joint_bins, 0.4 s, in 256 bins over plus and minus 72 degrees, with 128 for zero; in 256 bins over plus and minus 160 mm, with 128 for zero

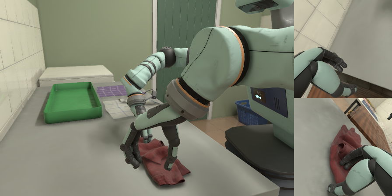R joints 98 49 -84 91 138 -59 -37, 517 -20 17, -1 2 -100, -20 98 2, 44, tips 13 11 105, 17 67 105, 3 67 104. L joints 86 101 -62 119 108 -62 41, 523 311 143, 0 0 -100, -94 34 0, 40, tips 13 -13 104, 18 -66 106, 4 -66 105. Torso joints 135. Base. Camera 554 628 346, -7 -96 -28, -100 7 0

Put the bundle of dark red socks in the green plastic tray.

128 128 128 127 128 128 128 137 128 130 128 128 126 128 128 126 128 128 128 128 128 128 128 128 126 128 128 128 128 128 128 128 128 128 128 128 128 128
